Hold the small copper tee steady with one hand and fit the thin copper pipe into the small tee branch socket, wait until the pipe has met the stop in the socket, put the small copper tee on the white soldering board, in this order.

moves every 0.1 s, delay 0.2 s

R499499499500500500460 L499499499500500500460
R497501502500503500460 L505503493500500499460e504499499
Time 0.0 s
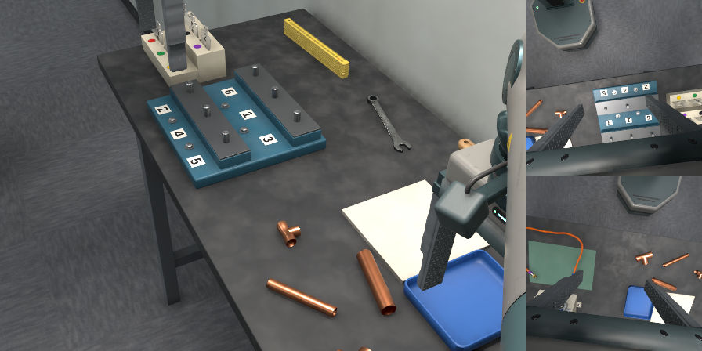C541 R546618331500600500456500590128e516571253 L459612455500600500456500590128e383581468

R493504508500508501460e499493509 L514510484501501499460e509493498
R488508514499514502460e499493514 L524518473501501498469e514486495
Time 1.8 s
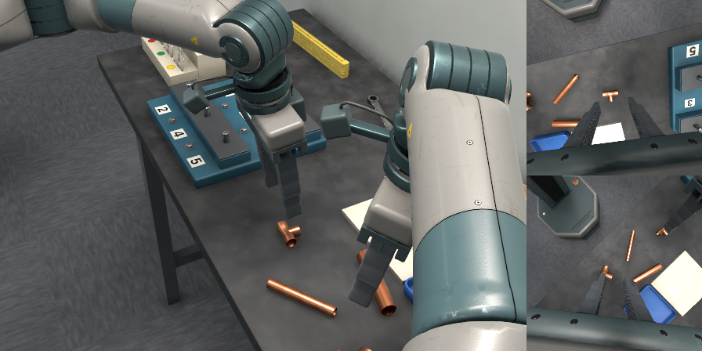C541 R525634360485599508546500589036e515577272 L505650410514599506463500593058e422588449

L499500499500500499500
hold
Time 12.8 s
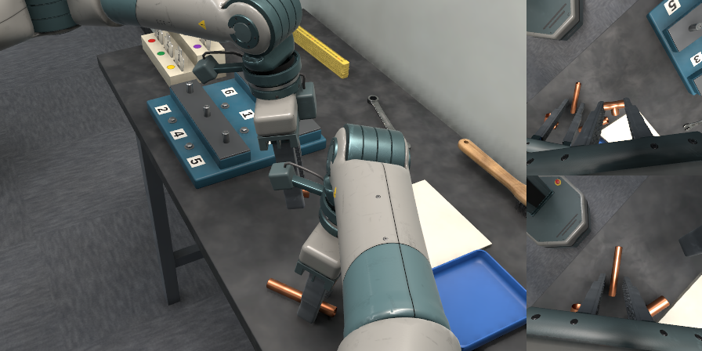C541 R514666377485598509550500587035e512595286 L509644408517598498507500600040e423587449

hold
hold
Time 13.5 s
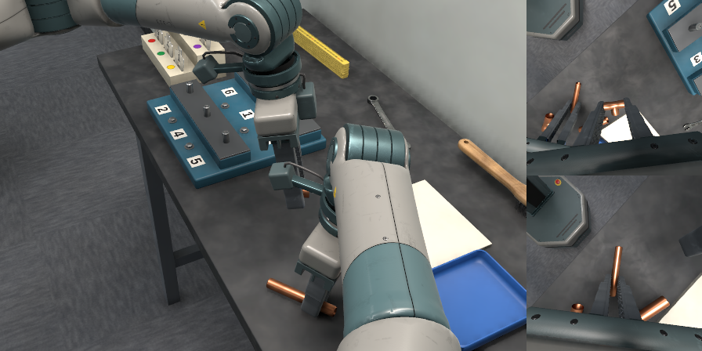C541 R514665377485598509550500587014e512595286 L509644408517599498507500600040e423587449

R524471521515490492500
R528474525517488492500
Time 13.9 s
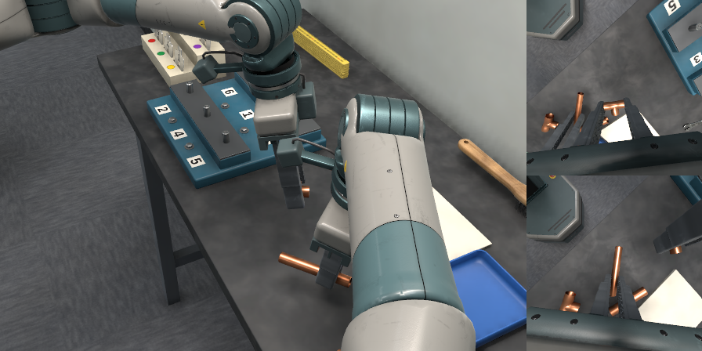C541 R519655382489598518543488590014e513590285 L509644408517598498507500600040e423587449

R530483531518488493500
R527485531519488494500
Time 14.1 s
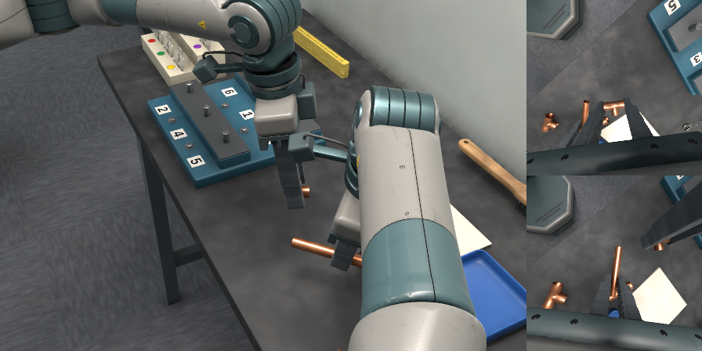C541 R524651387492596527536478591014e513590285 L509644408517598498507500600040e423587449

R523488530519488494500
R518490528519488495500
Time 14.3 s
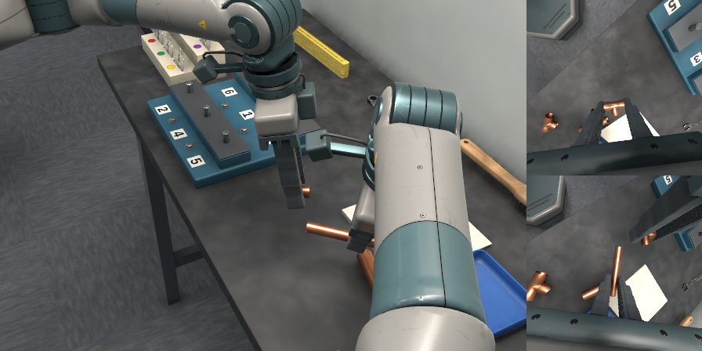C541 R530648392493593536528468590014e513591285 L509644408517599498507500600040e423587449

R511491526519488496500
R503492522519489497500
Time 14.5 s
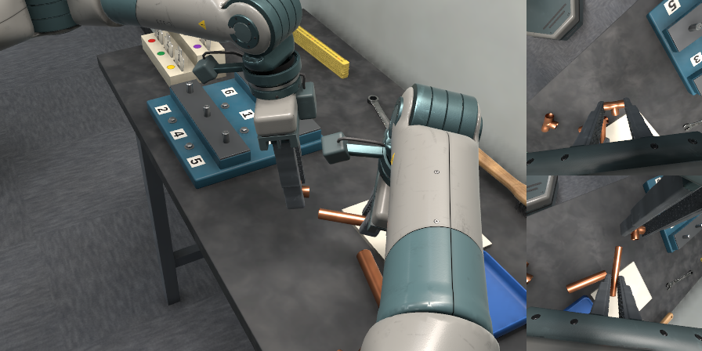C541 R534646397492589545521458588014e513593286 L509644408517598498507500600040e423587449

R495494517516491498500
R490495510511494498500
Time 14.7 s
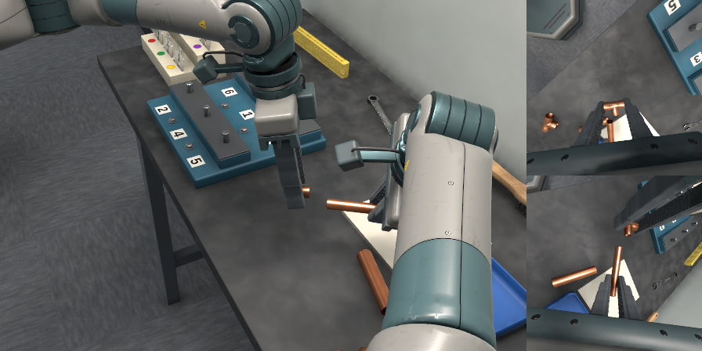C541 R536645402491584553514448584014e512596286 L509644408517599498507500600040e423587449

R491497505506496499500
hold
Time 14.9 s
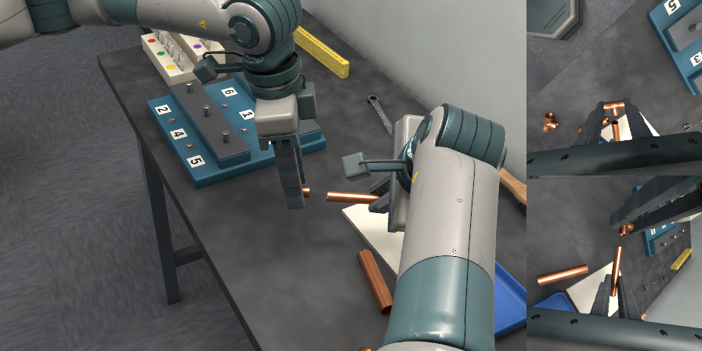C541 R536644405489579561508440579014e512599285 L509644408517599498507500600040e423587449

R497499500
hold
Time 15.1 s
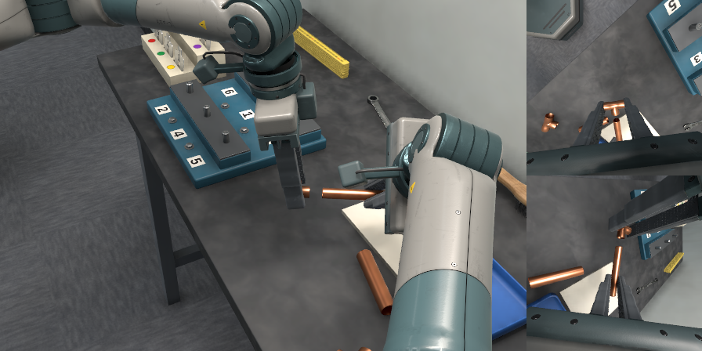C541 R534643406488576564505436577014e512601284 L509644408517599498507500600040e423587449

hold
hold
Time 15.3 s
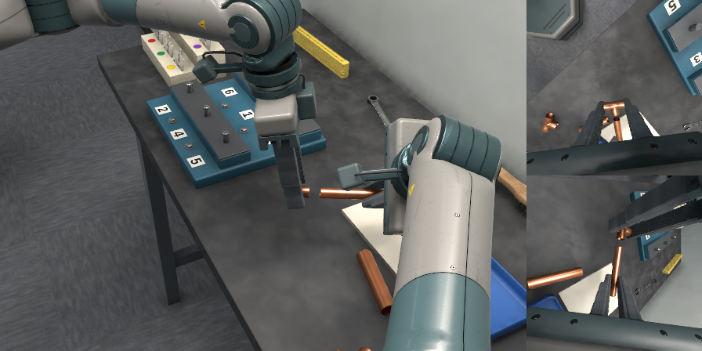C541 R534643407487575564505436576014e512602284 L509644408517598498507500600040e423587449

R494498499
R490499500
R488499500
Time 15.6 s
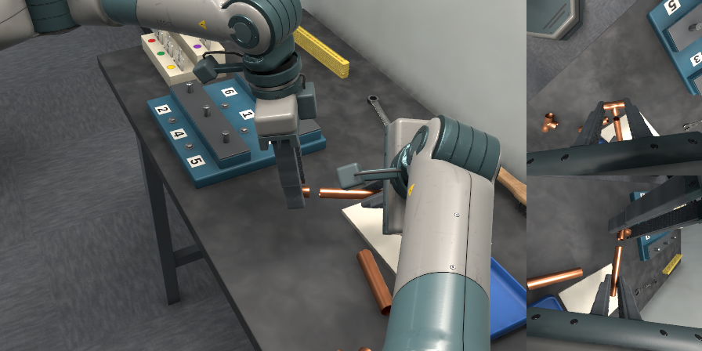C541 R534643407487575564505436576014e512602284 L509644408517599498507500600040e423587449

R490499500
R493499499500500501500
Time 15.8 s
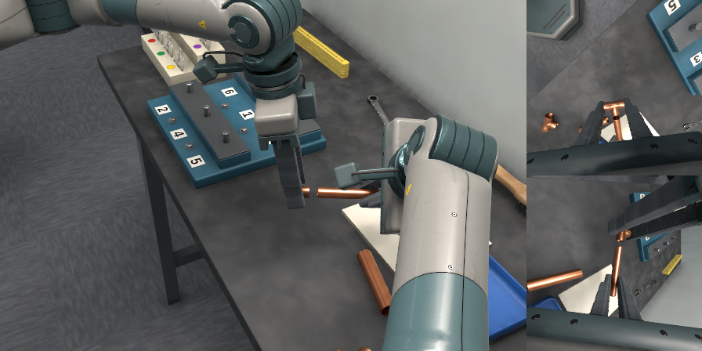C541 R533643407487575564505436576014e512602283 L509644408517599498507500600040e423587449

R495499499
R495499499
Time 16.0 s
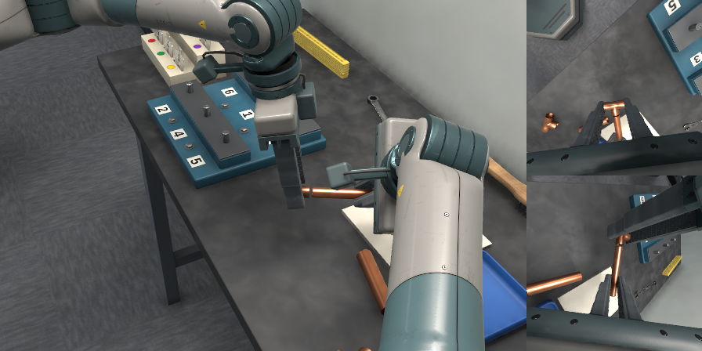C541 R531643407487576564505436576014e512602283 L509644408517599498507500600040e423587449

hold
R496498499
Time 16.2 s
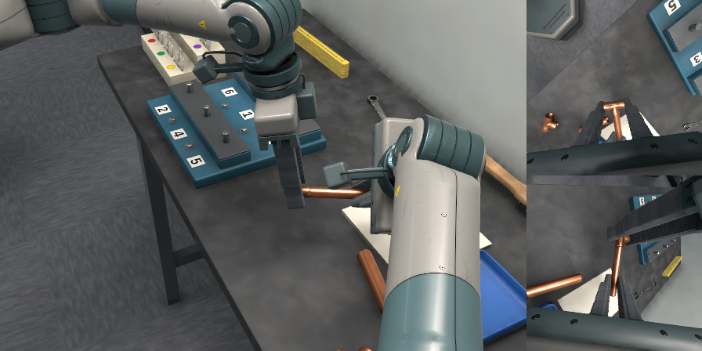C541 R530643407487575564505436576014e512602283 L509644408517599498507500600040e423587449

hold
hold
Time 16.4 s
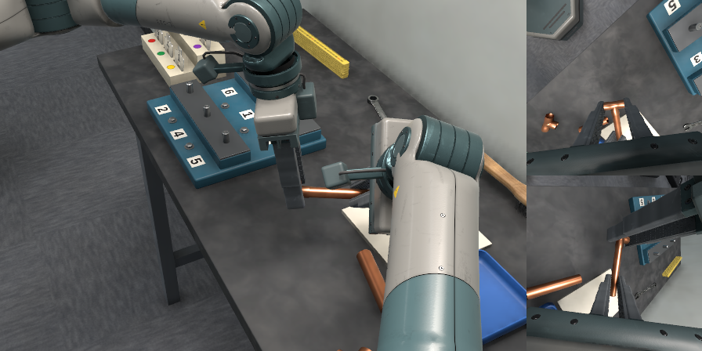C541 R530643407487575564505436576014e512602283 L509644408517599498507500600040e423587449

hold
hold
